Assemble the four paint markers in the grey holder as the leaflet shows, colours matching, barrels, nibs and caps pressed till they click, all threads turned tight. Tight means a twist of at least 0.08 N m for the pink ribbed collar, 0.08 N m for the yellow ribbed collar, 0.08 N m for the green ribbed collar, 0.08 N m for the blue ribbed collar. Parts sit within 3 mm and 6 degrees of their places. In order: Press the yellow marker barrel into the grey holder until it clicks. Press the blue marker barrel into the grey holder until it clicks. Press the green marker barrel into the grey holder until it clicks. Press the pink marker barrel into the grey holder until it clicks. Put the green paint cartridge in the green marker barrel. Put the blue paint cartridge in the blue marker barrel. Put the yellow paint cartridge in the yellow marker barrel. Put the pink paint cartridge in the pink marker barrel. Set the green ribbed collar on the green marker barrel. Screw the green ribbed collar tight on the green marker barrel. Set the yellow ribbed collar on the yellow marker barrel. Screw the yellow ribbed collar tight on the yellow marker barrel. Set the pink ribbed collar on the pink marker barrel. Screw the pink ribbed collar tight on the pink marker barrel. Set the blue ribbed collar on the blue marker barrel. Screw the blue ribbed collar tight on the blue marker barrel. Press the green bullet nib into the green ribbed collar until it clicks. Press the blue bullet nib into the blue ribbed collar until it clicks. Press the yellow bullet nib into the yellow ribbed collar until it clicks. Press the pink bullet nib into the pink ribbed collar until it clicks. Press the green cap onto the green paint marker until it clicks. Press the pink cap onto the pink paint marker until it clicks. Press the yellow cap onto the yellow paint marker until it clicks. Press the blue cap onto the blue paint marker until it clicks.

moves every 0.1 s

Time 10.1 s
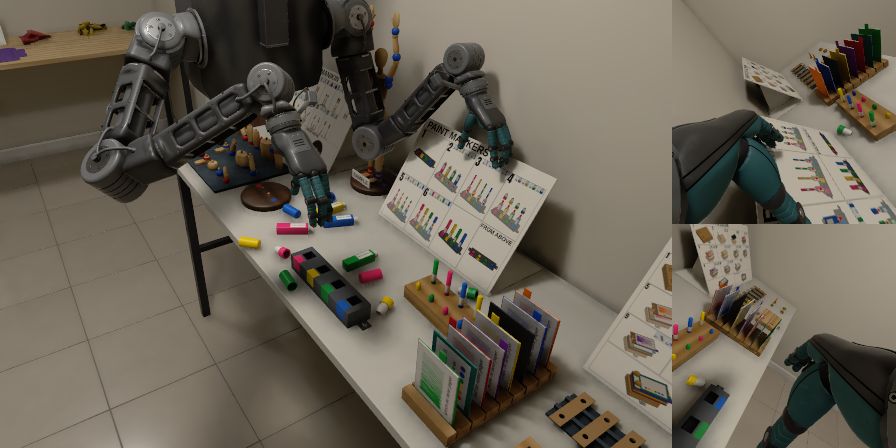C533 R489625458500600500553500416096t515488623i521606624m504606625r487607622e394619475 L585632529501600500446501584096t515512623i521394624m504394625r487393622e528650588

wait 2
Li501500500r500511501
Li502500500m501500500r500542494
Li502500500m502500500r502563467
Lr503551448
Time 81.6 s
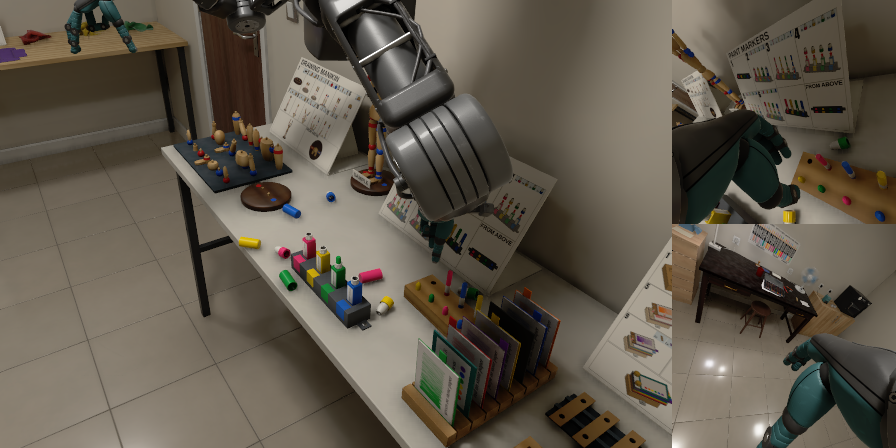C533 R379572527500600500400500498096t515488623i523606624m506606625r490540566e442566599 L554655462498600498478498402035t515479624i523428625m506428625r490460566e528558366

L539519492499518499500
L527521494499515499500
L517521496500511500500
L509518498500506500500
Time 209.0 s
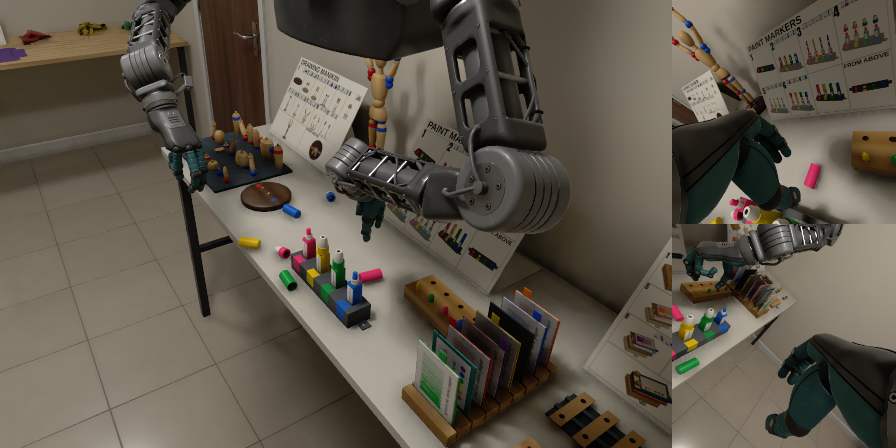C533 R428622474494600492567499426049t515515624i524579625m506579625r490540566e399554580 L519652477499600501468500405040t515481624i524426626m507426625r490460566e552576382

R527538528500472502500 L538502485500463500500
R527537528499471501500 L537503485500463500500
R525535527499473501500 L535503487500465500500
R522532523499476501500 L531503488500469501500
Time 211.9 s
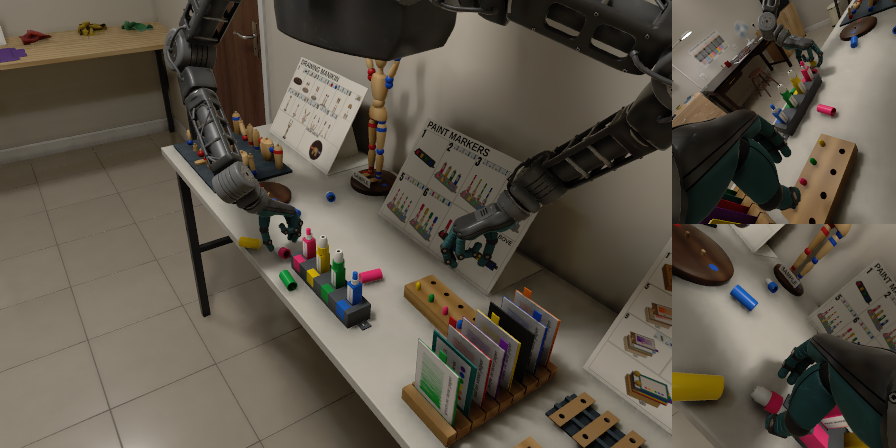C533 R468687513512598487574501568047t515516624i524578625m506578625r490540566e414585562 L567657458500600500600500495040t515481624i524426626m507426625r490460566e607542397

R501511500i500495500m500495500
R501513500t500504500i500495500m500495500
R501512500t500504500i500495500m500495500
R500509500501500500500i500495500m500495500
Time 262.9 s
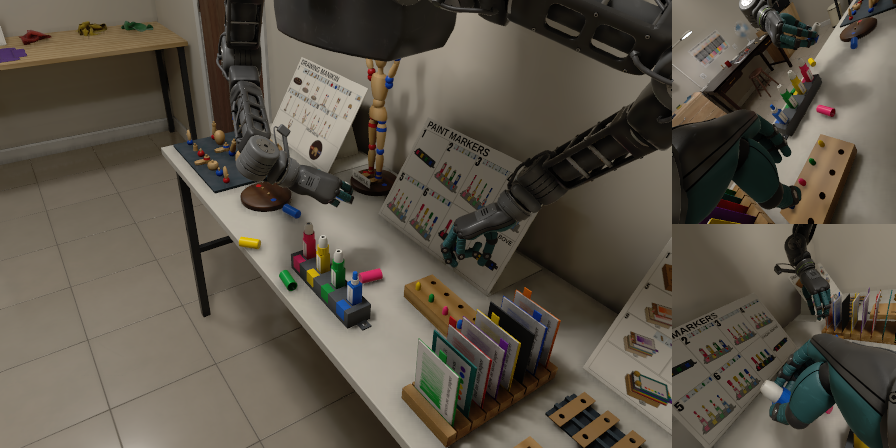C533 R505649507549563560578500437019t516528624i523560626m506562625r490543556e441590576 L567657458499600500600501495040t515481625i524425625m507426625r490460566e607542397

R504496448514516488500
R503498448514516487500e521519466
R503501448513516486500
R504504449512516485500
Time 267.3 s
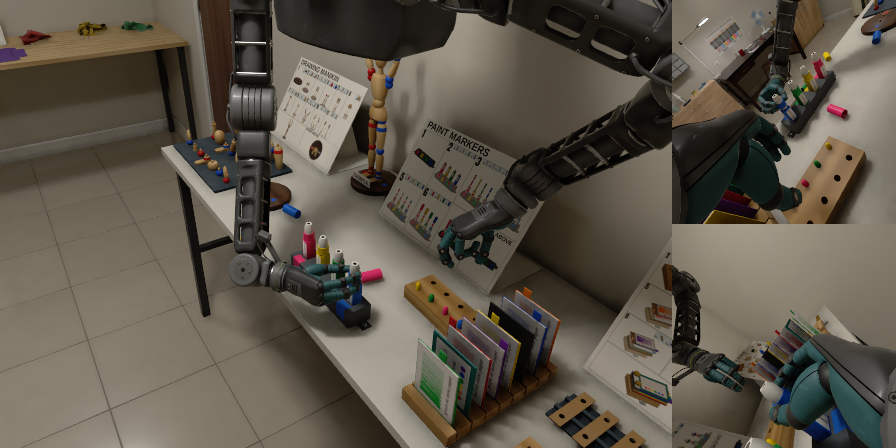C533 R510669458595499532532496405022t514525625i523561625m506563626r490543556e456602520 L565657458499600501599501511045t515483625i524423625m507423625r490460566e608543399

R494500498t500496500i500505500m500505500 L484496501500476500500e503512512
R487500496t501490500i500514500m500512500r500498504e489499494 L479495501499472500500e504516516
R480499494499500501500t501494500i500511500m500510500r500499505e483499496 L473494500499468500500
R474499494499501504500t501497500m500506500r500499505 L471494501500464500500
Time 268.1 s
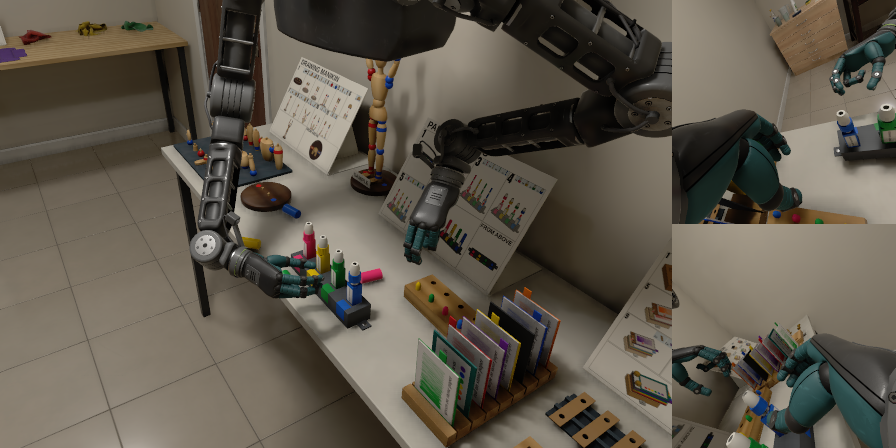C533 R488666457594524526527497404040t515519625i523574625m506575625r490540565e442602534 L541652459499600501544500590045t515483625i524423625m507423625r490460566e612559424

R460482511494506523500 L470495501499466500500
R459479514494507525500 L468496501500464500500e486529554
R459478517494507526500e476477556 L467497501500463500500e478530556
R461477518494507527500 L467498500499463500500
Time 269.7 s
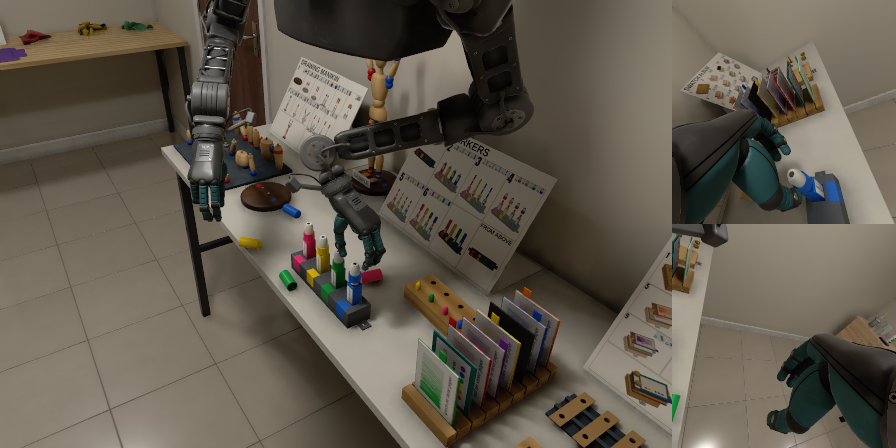C533 R439642480501600499494499400040t515519625i523574625m506575625r490540566e431573592 L510658460499600499421500561045t515483625i524423625m507423625r490460566e577584482

hold
hold
R500501500 L500506500t500496500i500502500m500502500
L500512500t500494500i500505500m500505500
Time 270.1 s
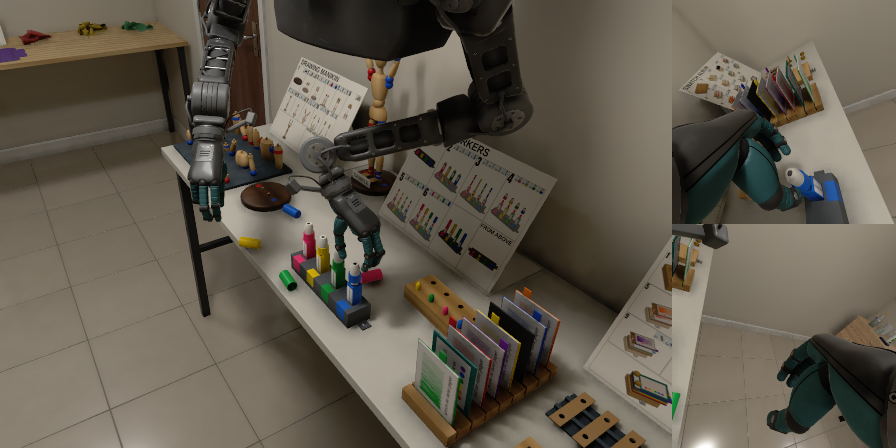C533 R439642480500600500495500400040t515519625i523574625m506575625r490540566e431573592 L510660460499600499421500561043t515481625i524424625m507424625r490460566e576584482

L500516500t500494500
L499518500t500495500i500505500m500505500
L500517500t500495500i500505500m500505500
L500514501t499495500i500505500m500505500
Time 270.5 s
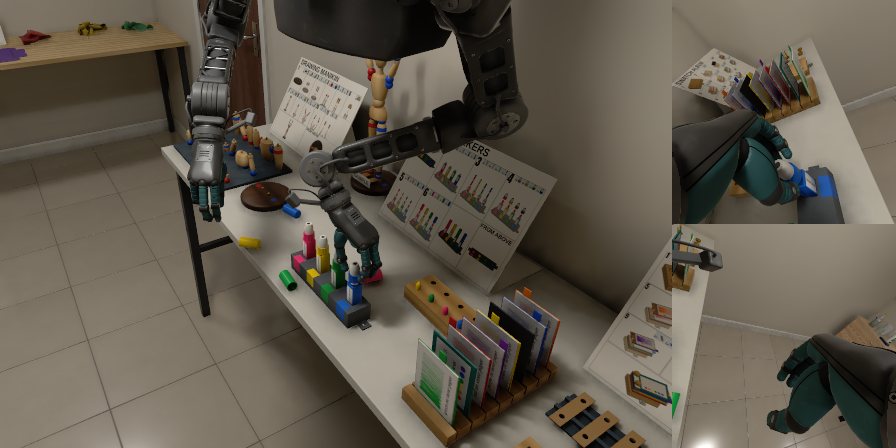C533 R439642480500600500495500400040t515519625i523574625m506575625r490540566e431573592 L510667460500600499421500561029t516475625i524430625m507431625r490460566e574586481

L500508501t499495500i500505500m500505500
Lt500495500i500505500m500505500
L500500499t500495500i500505500m500505500
Lt500495500i500505500m499500500
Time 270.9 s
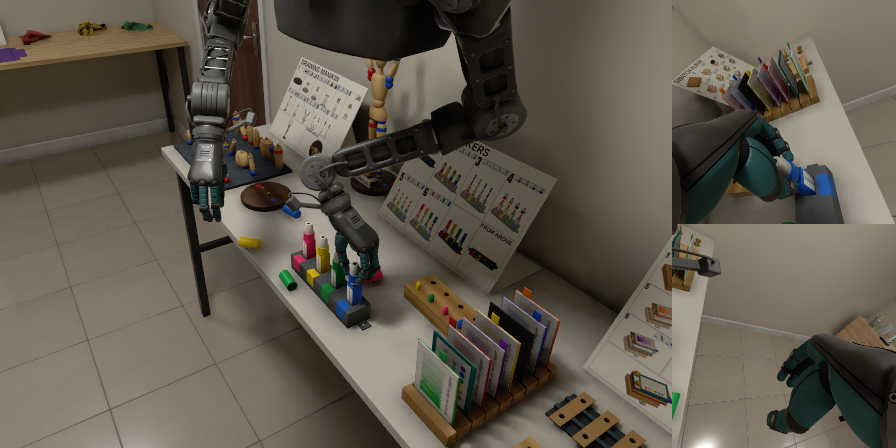C533 R439642480500600500495500400040t515519625i523574625m506575625r490540566e431573592 L510669460499600499421500561020t515471625i524436626m507435626r490460566e574586481

Lt500497499i499501500m500501500
L500500500501501500500t501491497i499503499m500504499r500500499
L500500500501508500500t502485495i499506498m500507497r500500497
L500500500500517500500t501487496
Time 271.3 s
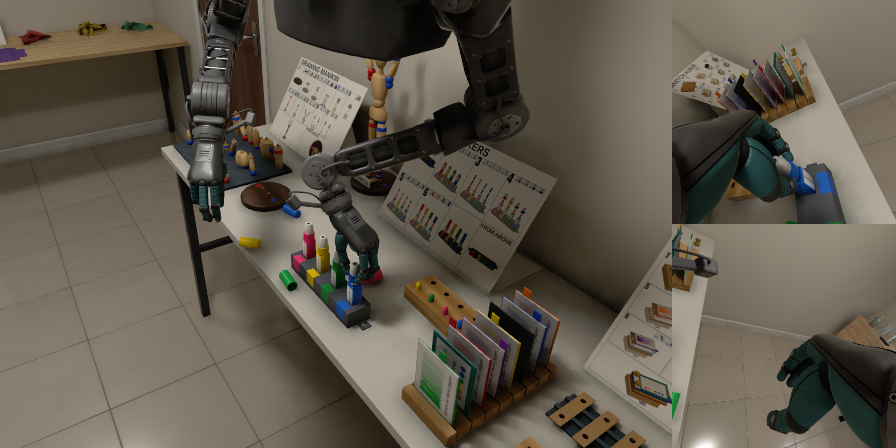C533 R439642480500600500495500400040t515519625i523574625m506575625r490540566e431573592 L510669460499600500426499568018t515469624i524436626m506436625r490460564e575586480

L500500500499528500500r500500497
L500500500500537500500m500505498r500500497e526502467
L501500500500544500500
L501501499500549500500r500500497
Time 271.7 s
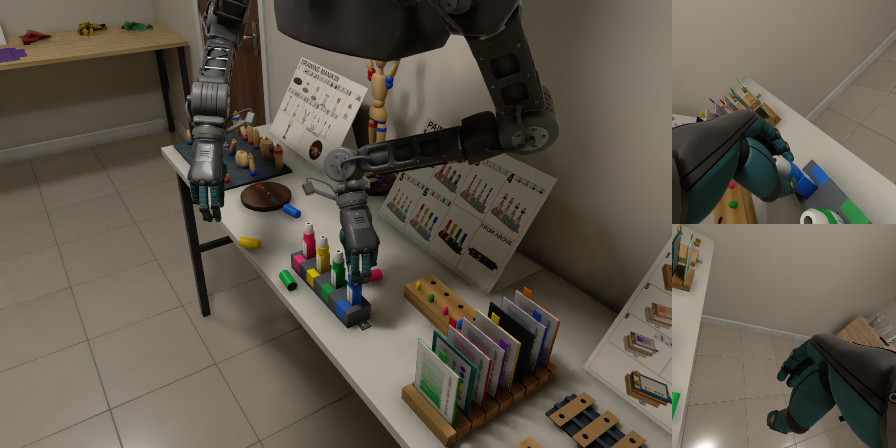C533 R439642480500600500495500400040t515519625i523574625m506575625r490540566e431573592 L510669461500600500477500597018t515469624i524436626m506436625r490460561e585587467

L500501500501552500500t500486496i499507498m500506498
L500501500501553501500t501485495m500507497r500499497e525492440
L500501500501553501500t501483495i498508497m500508497
L500501499500552500500r500499498
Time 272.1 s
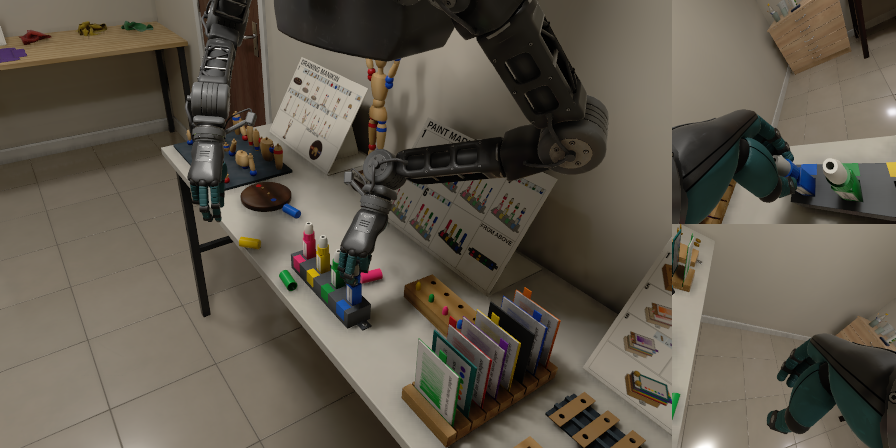C533 R439642480500600500495500400040t515519625i523574625m506575625r490540566e431573592 L510669461500600500554500584018t515469624i524436625m507436625r490459557e595584443

L500501499500552500500r500499499e507486437
L500501499501553500500r500499499
L500501499501553500500
L500500499501552500500
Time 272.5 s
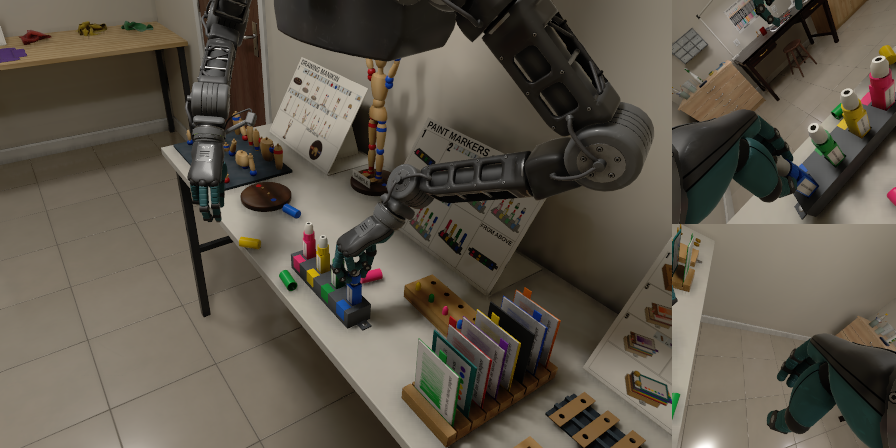C533 R439642480500600500495500400040t515519625i523574625m506575625r490540566e431573592 L511669461500600499598500520018t515469624i524436625m507436625r490458556e596577417

L500500499501549500500e483486448
L499501499501547500500
L499501499502544500500
L499500500502540500500e468493461
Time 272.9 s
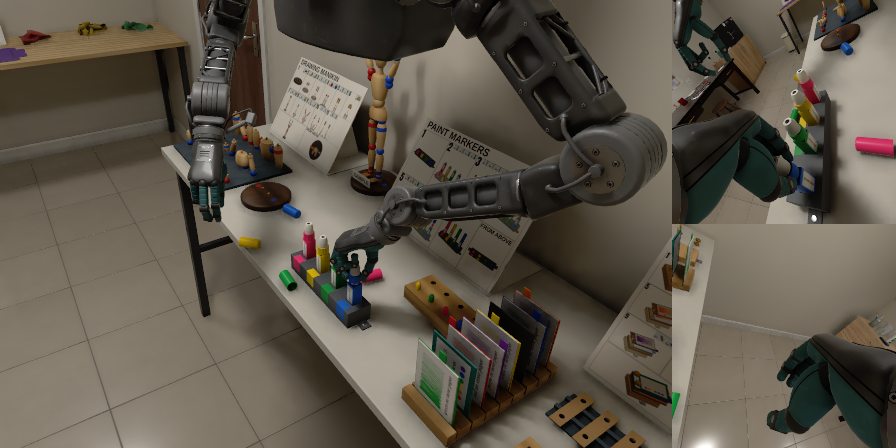C533 R439642480500600500495500400040t515519625i523574625m506575625r490540566e432573592 L511669461500600500588500453018t515469624i524436625m507436625r490458556e587572396

L498500499501533500500e470495470
L498500500501525500500
L498500500501516500500
hold
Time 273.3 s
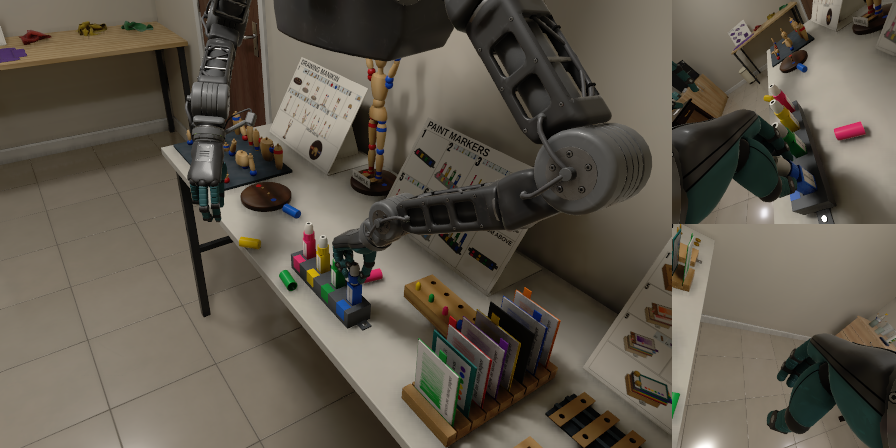C533 R439642480500600500495500400040t515519625i523574625m506575625r490540566e432573592 L511669461499600500568501427018t515469624i524436625m507436625r490458556e575570386

hold
Lt500486496i499507499m499507498r500499499
hold
Li499507498
hold
Lt500488497i499505498m500505498
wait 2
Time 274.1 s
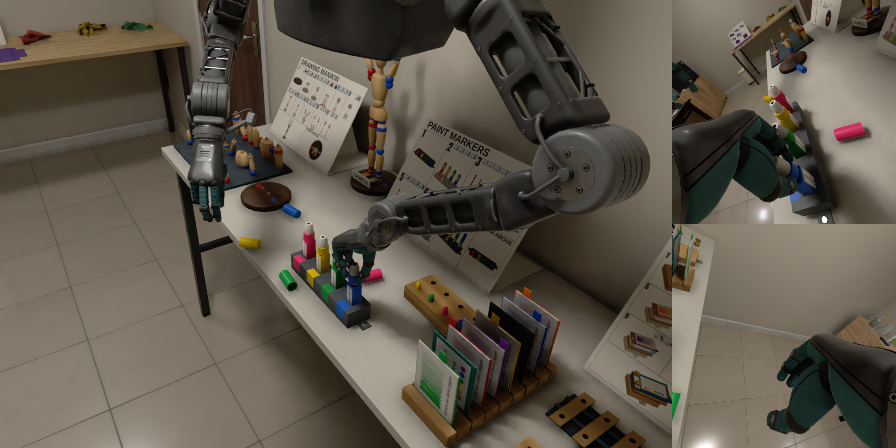C533 R439642480500600500495500400040t515519625i523574625m506575625r490540566e431573592 L511669461499600501569501427018t515469625i524436625m506436625r490457555e575570385

L498500500500503500500t500491498i500504499m500503499
L499499501500504500500t500498500i500501500m500501500
L499499501500496500500t500501500i500499500m500499500
L500499501500484500500t500503500i500496500m500497500
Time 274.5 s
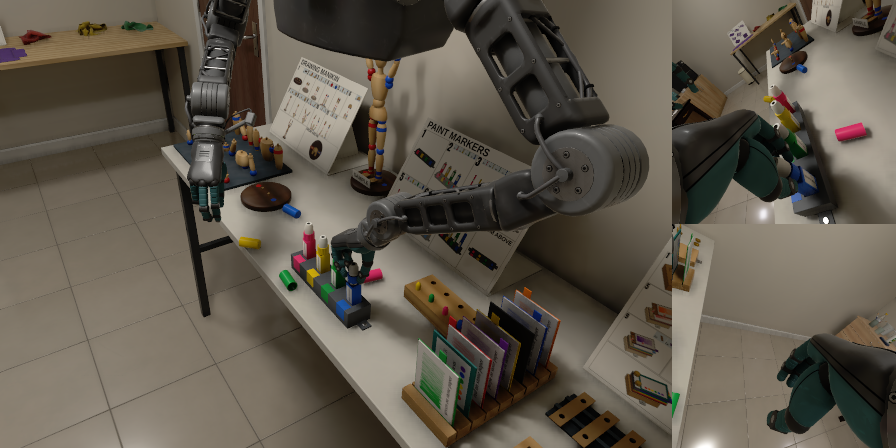C533 R439642480500600500495500400040t515519625i523574625m506575625r490540566e431573592 L510669461500600500571501430021t515472625i524435625m506435625r490457555e574570385

L501499501500474500500t500506500i500494500m500494500r500500501e532504526
L501499500500467500500t500508499i500493500m500494500r500502505e531504529
L499499500500462500500t500505499i500496500r500501505
L500499501499459501500r500501505e530508542
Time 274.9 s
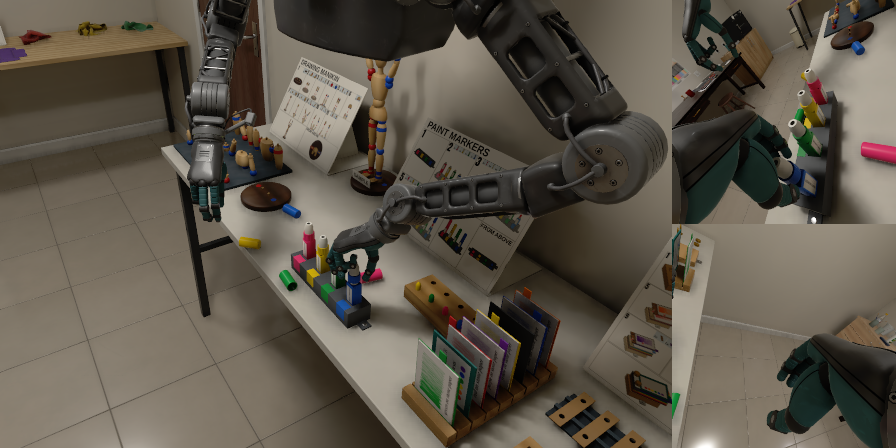C533 R439642480501600500495500400040t515519625i523574625m506575625r490540566e431573592 L510668461500600501596500473034t515478624i524429625m506429625r490458560e588572398

L500499501499456501500r500501505
L499499500499451501500t500499500r500501505
L500499500499446500500r500501504e514516557
L500500501499444500500
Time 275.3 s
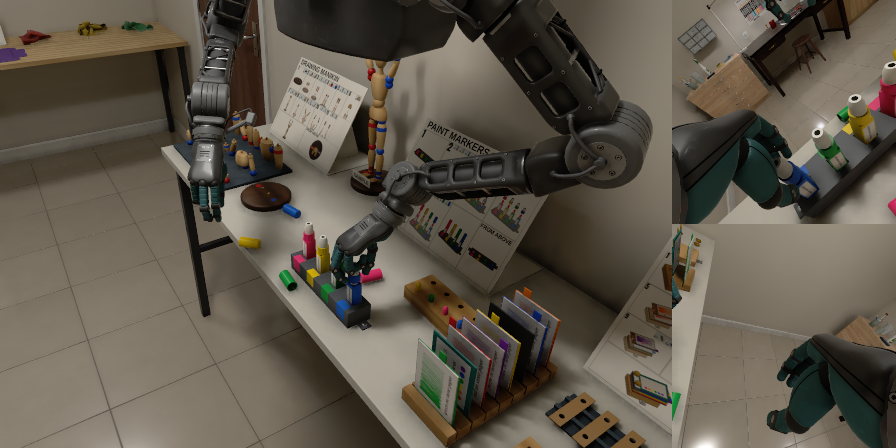C533 R439642480501600500495500400040t515519625i523574625m506575625r490540566e431573592 L510668461500600501588500547034t515478624i524429625m506429625r490459566e597577419

L499500500499443500500
L500500501499443500500
L500500501499443500500e484514566
L499500501499443500500
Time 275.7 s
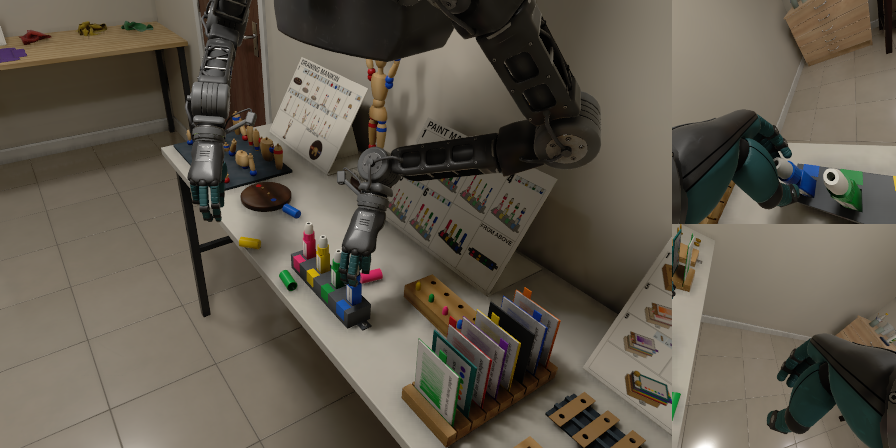C533 R439642480500600500495500400040t515519625i523574625m506575625r490540566e431573592 L510668461499600501523500597034t515477624i524429625m506429625r490460566e595584448

L498499500499444500500
L499499501500444499500
L500500500500445499500e463504551
L499500500500450499500
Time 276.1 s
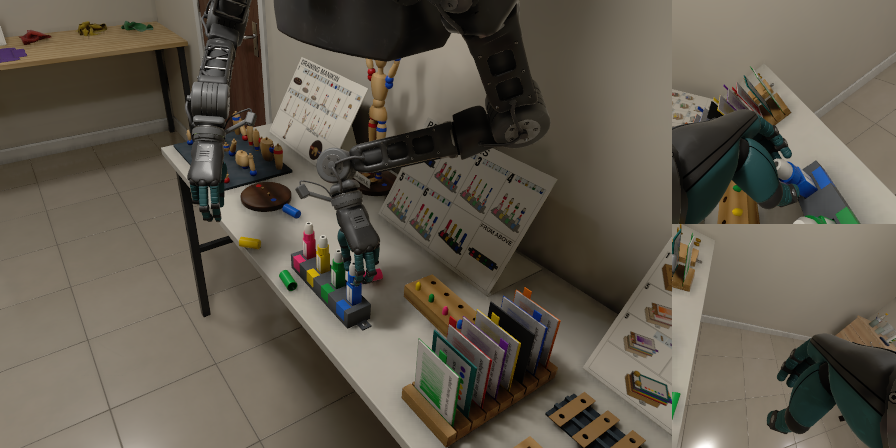C533 R439642480500600500495500400040t515519625i523574625m506575625r490540566e431573592 L510668460499600500444499583034t515477624i524429625m506429625r490460566e582586473

L499500500500458500500e469501530
L500500501500469500500e479505511
L500500500500479499500e488508497
L499500499500489499500
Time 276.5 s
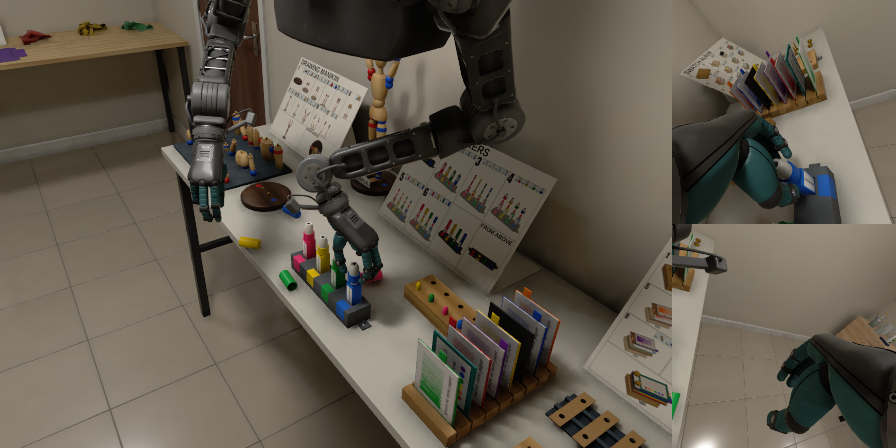C533 R439642480500600500495500400040t515519625i523574625m506575625r490540566e431573592 L510668460499600500416499554034t515477624i524429625m506429625r490460566e573588479

hold
hold
hold
hold
L500500500500501500500i500501500m501501500
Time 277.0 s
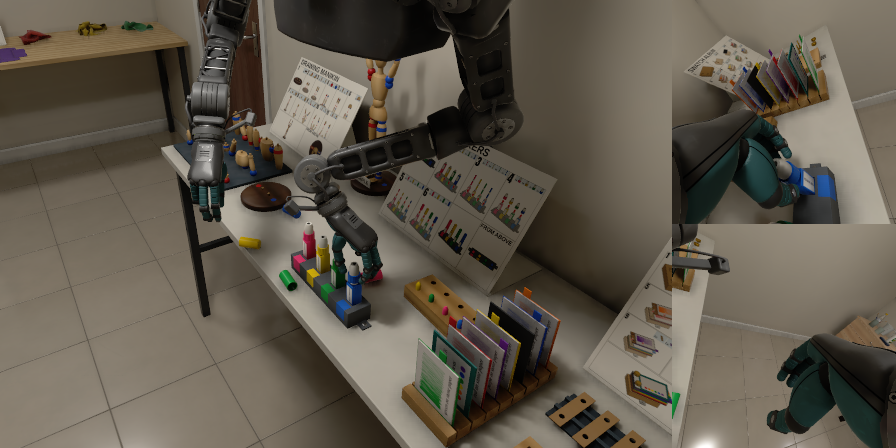C533 R439642480500600500495500400040t515519625i523574625m506575625r490540566e431573592 L510668460500600500414500551034t515477624i524429625m506429625r490460566e572588480

L500501500500507500500t500496500i500505500m501505500
L500502501500512501500
L501502501500509501500t500496500i500505500m500505500
L501501500500503500500t500497500i500505500m500505500
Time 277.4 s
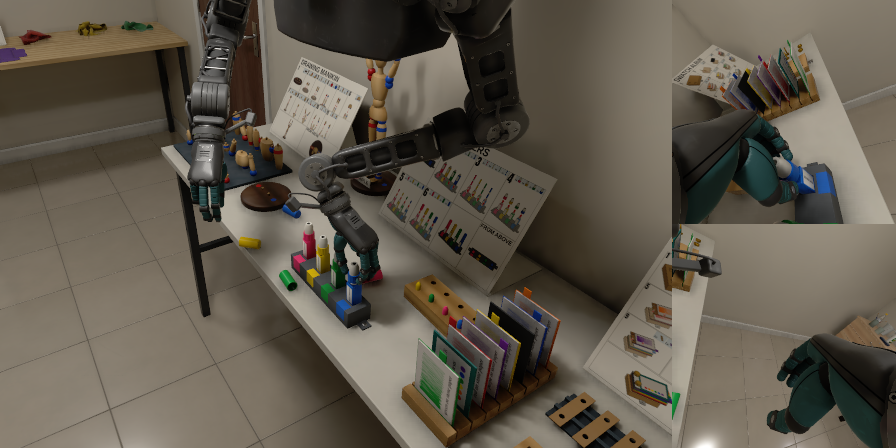C533 R439642480500600500495500400040t515519625i523574625m506575625r490540566e431573592 L510669461499600500421499561025t515474624i524433625m507434625r490460566e574588477

Lt500497500i500505500m500505500
L500500500500501500500t500497500i500505500m500503500
L500500500500508500500t501500500i500501500e505502490
L499500500500517500500t501494499i499503499m499504498r500500499
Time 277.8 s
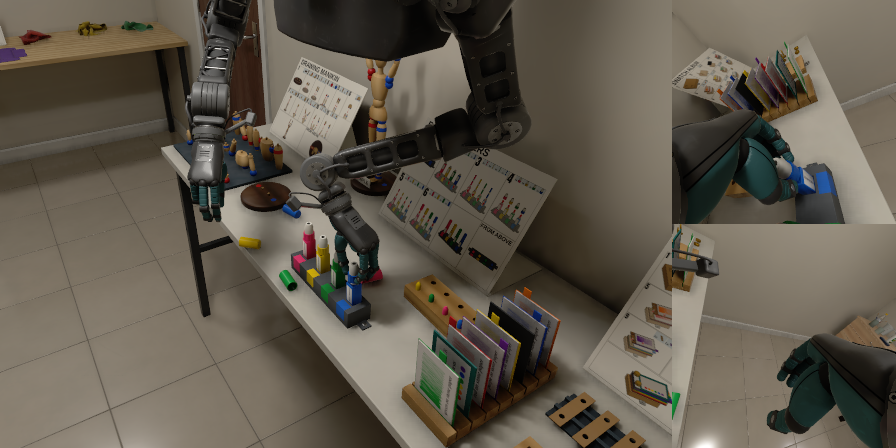C533 R439642480500600500495500400040t515519625i523574625m506575625r490540566e431573592 L510669460499600500424500565021t515473624i524437626m507436626r490460566e575589475

L499500500500528500500t501487497i499506498m499507497r500500497
L500500501500536500500t501483495i498508497m500508496
L500501500500544500500m500508497r500500497
L500501500500550501500t500484495i498509497m500509497r500500497e527498450
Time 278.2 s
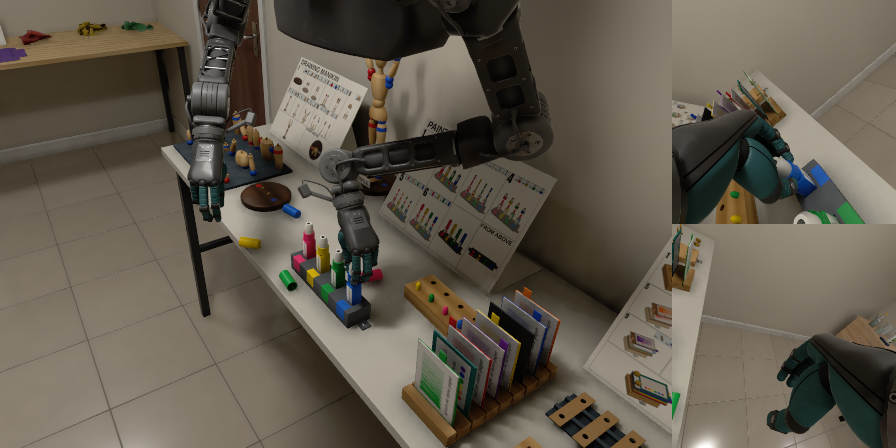C533 R439642480500600500495500400040t515519625i523574625m506575625r490540566e431573592 L510669461500600500468500595018t516470624i523437625m506437625r490460563e584589463

L501500500500552501500
L501501500500552500500r500500497
L500501500500552500500t499484495e516488441
L500501500501552500500r500499497
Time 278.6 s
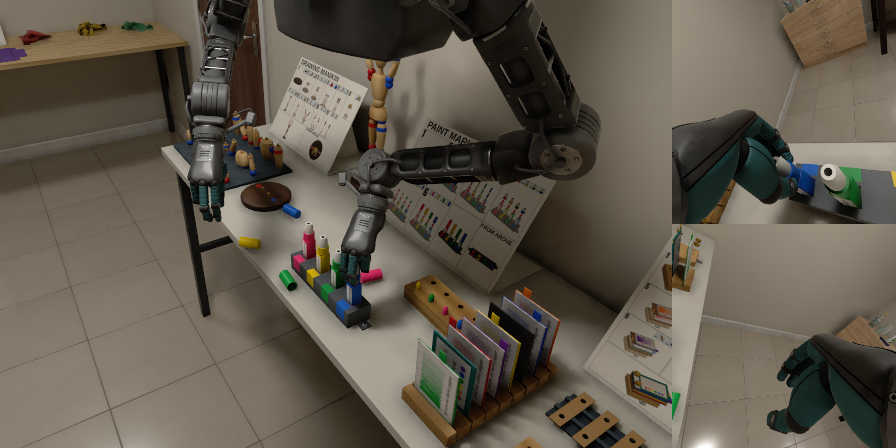C533 R439642480500600500495500400040t515519625i523574625m506575625r490540566e431573592 L510669461500600499545501589018t516470624i523438625m506438625r490460559e593586438

L500501499501552500500
L500501499501552500500
L500501499501552500500r500499498e495482443
L500501499501552500500
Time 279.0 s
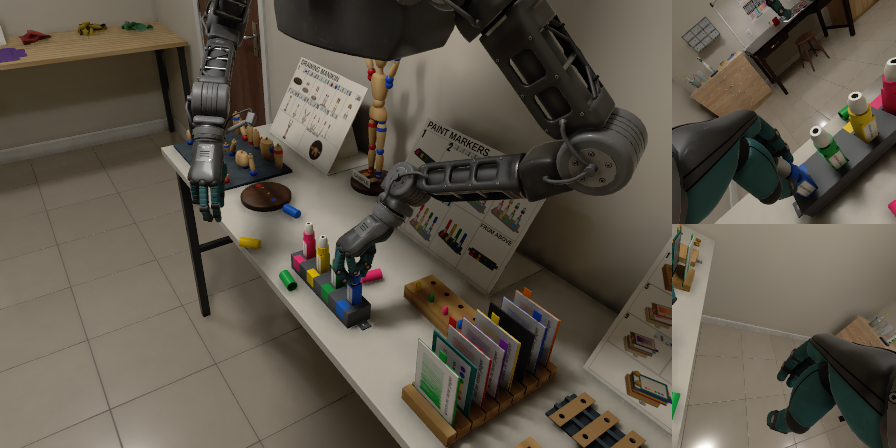C533 R439642480500600500495500400040t515519625i523574625m506575625r490540566e431573592 L511669461500600500595500530017t515470624i523438625m506438625r490458557e594578414

L500501499501551500500
L500501499501548500500
L499501499501544500500e469490457
L498501499501540500500
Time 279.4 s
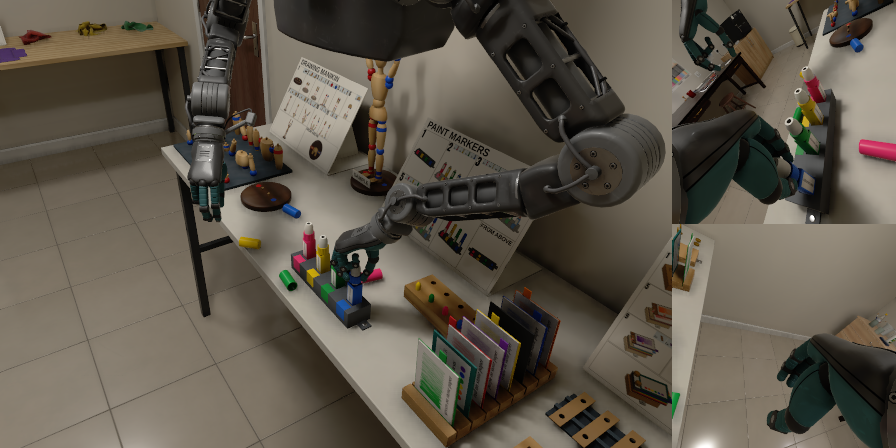C533 R439642480500600500495500400040t515519625i523574625m506575625r490540566e432573592 L511669461500600499591500458017t515470624i523438625m506438626r490458556e584572394

L498501499501532500500e466494469
L498500499501524500500
L499500500501515499500
hold
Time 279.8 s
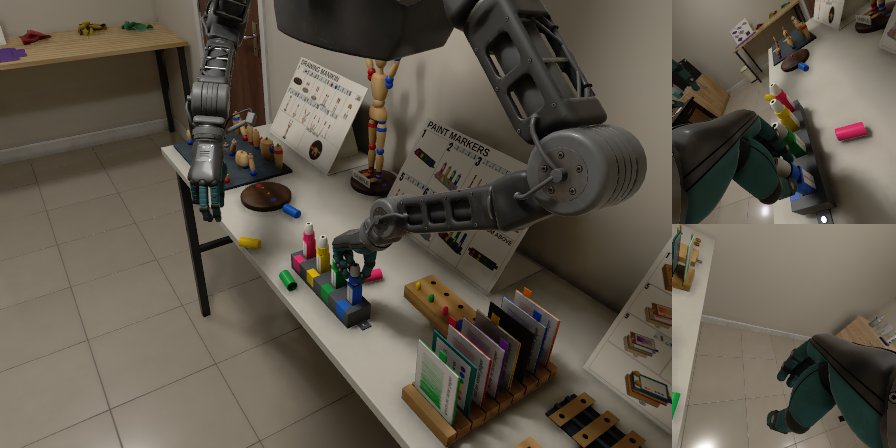C533 R439642480500600500495500400040t515519625i523574625m506575625r490540566e432573592 L511669461499600500569501428018t515470624i523438625m506438626r490458556e572570384

L499501500
hold
L499500500500500500500t499486496i499507498m500508497r500499500
L499500500500502500500t499493498i500503499m500504498
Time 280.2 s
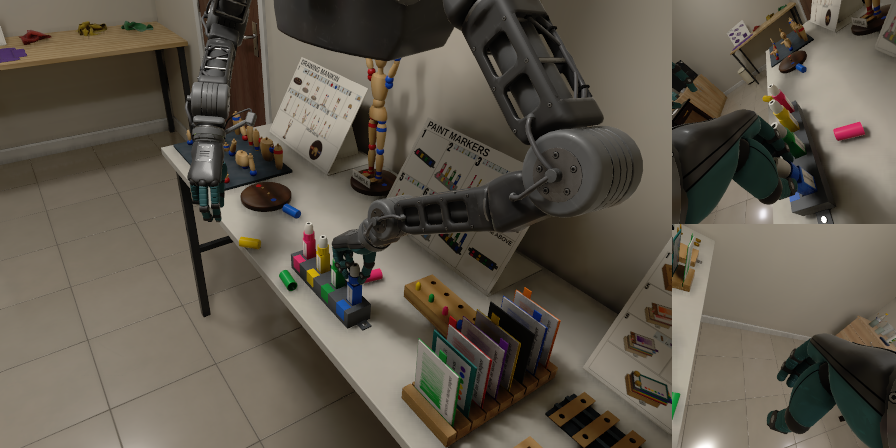C533 R439642480500600500495500400040t515519625i523574625m506575625r490540566e432573592 L511669461500600500569501427018t515470624i523438625m506438626r490458556e571570383

L499500500500505500500t500501500i500499500m500499500r500501500
L499499500500498500500t500502500i500497500m500497500r500501500
L499499500500488500500t500504500i500496500m500495500
L501499501500478500500t500507500i500493500m500492500r500501503
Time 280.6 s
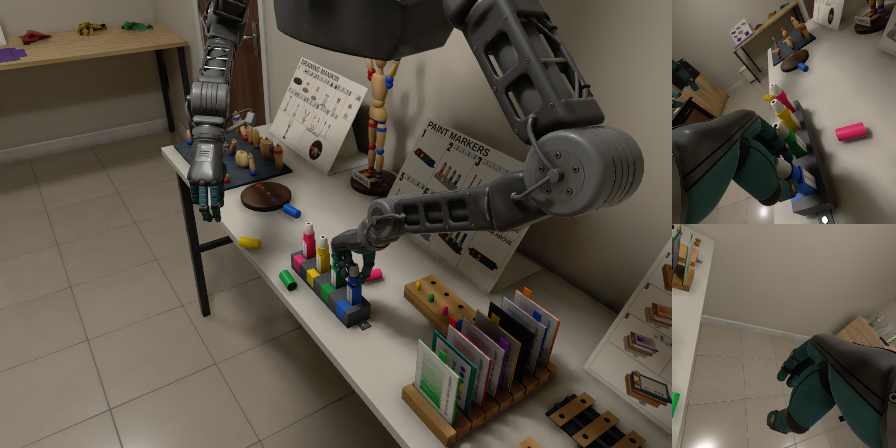C533 R439642480501600500495500400040t515519625i523574625m506575625r490540566e431573592 L511669461500600500572500431024t515473624i524435625m506435626r490458556e573570385

L500499501500472500500r500501505e537505530
L501499501500469500500t500503500r500501505
L500499500500464501500m500499500r500501506e533506537
L500499500499460501500t500499500r500501505
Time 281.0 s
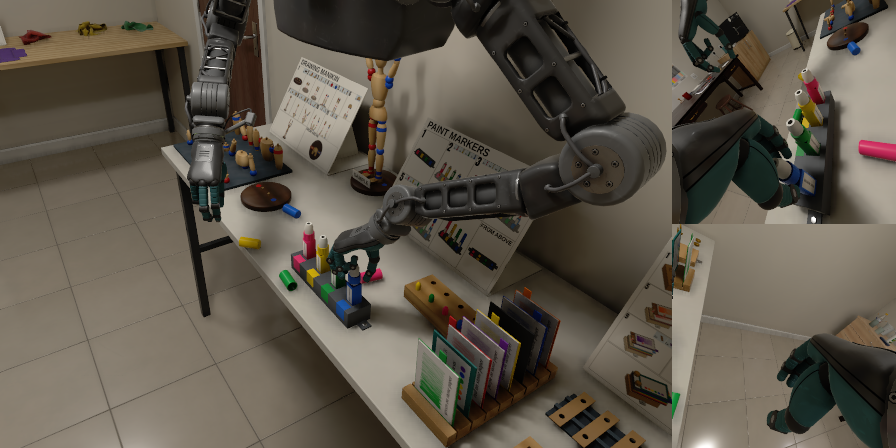C533 R439642480501600500495500400040t515519625i523574625m506575625r490540566e431573592 L511669461500600501596500471035t515479624i524429625m506428626r490460562e588572398

L499499501499455501500r500500504
L499499501499449501500e517515551
L499499501500445500500
L499499500499444500500
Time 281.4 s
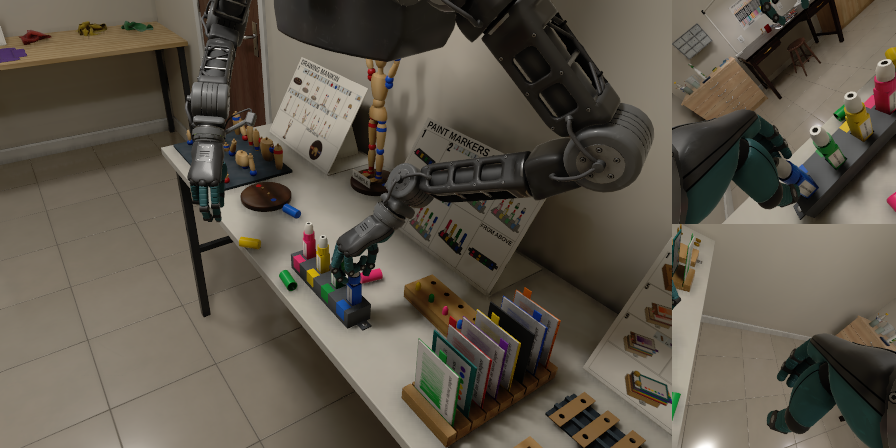C533 R439642480501600500495500400040t515519625i523574625m506575625r490540566e431573592 L510669461500600501590500543034t515478624i524429625m506428626r490460566e596578420

L499500501499443500500
L499500501499443500500e490517566
L499500501499443500500
L499500500499443500500
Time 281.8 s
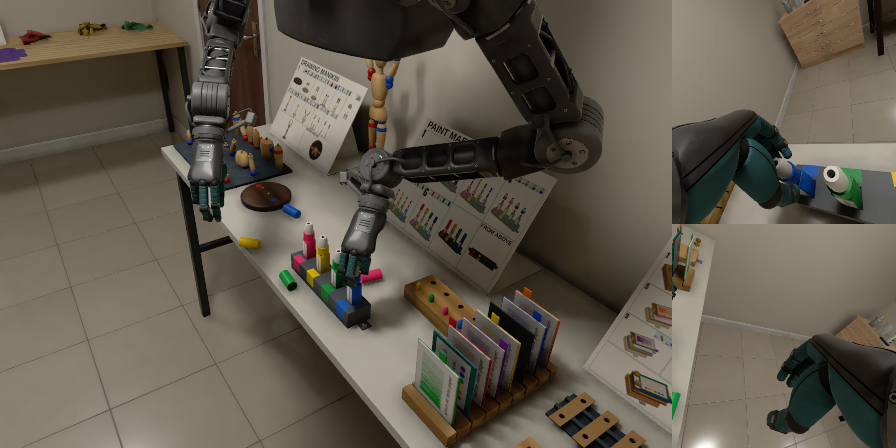C533 R439642480500600500495500400040t515519625i523574625m506575625r490540566e431573592 L510669461499600501527500596034t515478624i524429625m506428626r490460566e594585448

L499500501500444499500e472508560
L499499501500444499500e466509549
L498499500500446500500
L499500501500453500500e468503538
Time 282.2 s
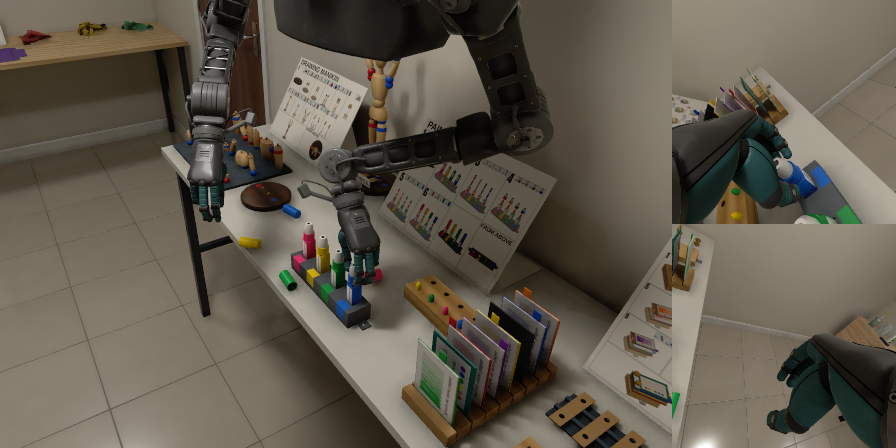C533 R439642480500600500495500400040t515519625i523574625m506575625r490540566e431573592 L510669460498600500447499585034t515478624i524429625m506428626r490460566e581588471

L499500501500462499500
L499500500500471499500e479500519
L499500500500481500500e488502506
L500500500500492500500
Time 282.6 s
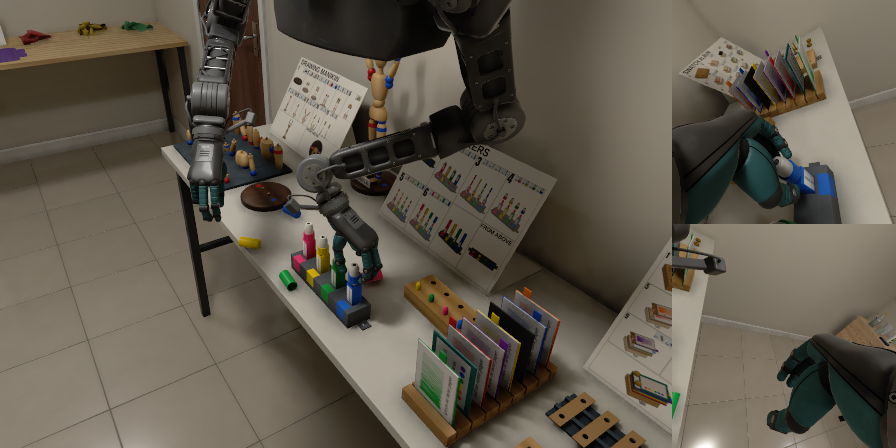C533 R439642480500600500495500400040t515519625i523574625m506575625r490540566e431573592 L510669461499600500415499552034t515478624i524429625m506428626r490460566e573588479

hold
hold
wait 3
L500500499
hold
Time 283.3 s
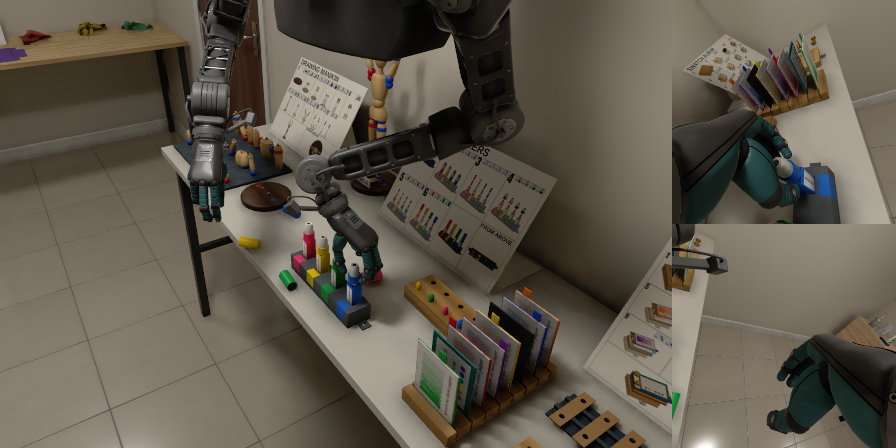C533 R439642480500600500495500400040t515519625i523574625m506575625r490540566e431573592 L510669460499600500414499551034t515478624i524429625m506428626r490460566e572588479

hold
hold
L501501500500507500500t500496500i500505500m500506499
L501502500500512500500
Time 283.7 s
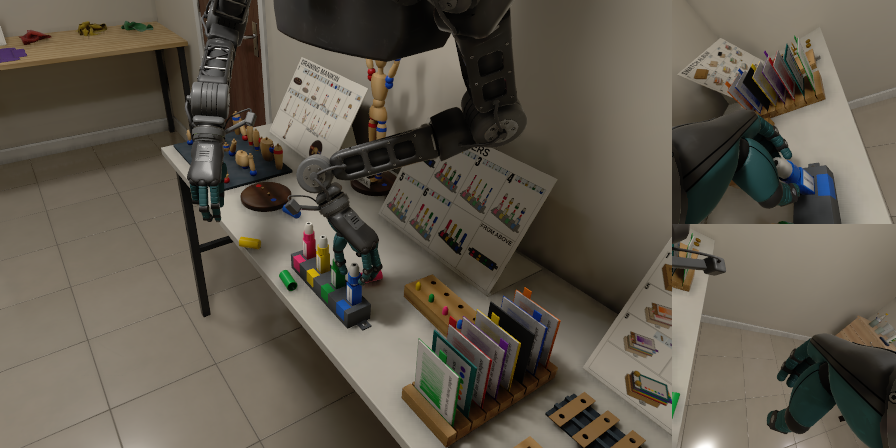C533 R439642480500600500495500400040t515519625i523574625m506575625r490540566e431573592 L510669460499600500418499557029t515476624i524431625m506431625r490460566e573588478

L501502500500509500500t500496500i500505500m500506500
L499501501t500496500i500505500m500504500
Li500505500m500504500
L500500500500501500500t500496500i500502500m500505500
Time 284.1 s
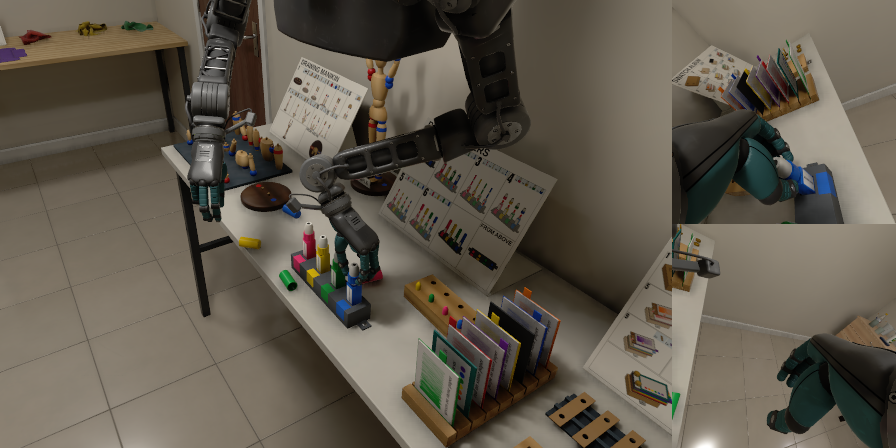C533 R439642480500600500495500400040t515519625i523574625m506575625r490540566e431573592 L510669460499600500421499561021t515473624i524436626m506436625r490460566e574589477

L500500500500508500500t500498499m500501499
L500500500500517500500t501491497i499504498m500503498r500500498
L500500500500527500500t501486496i499507498m500506497r500500497e517502476
L500500500500536500500t500490497i499506498m500505498
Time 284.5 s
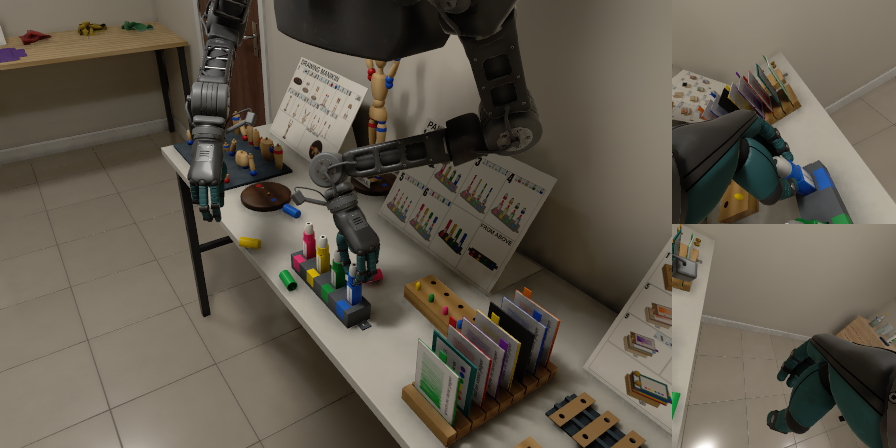C533 R439642480500600500495500400040t515519625i523574625m506575625r490540566e431573592 L510670461499600500438499579019t516471624i524436625m506437625r490459564e579589471

L500500500500545500500t500491498r500500497
L500501500500550500500r500500497
L500501500500552500500e524494445
L501501500500552501500t500489497r500500497
